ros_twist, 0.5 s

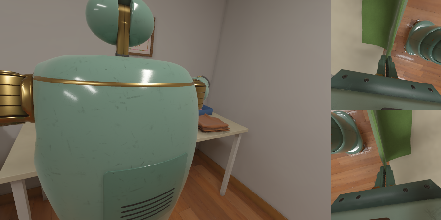R 381 -213 149, 17 0 -99, 99 1 17, 4. L 385 41 150, 18 0 -98, -98 0 -18, 4. Base. Camera -394 134 564, 80 -51 -31, -50 -86 11

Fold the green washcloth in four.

right_twist: {linear: {x: 0.069, y: -0.003, z: -0.035}, angular: {x: -0.01, y: 0.35, z: 0.04}}
right_gripper: {position: 0.000}
left_twist: {linear: {x: 0.062, y: -0.002, z: -0.036}, angular: {x: 0.01, y: 0.35, z: 0.04}}
left_gripper: {position: 0.000}
cmd_vel: {linear: {x: 0.000, y: 0.000}, angular: {z: 0.000}}
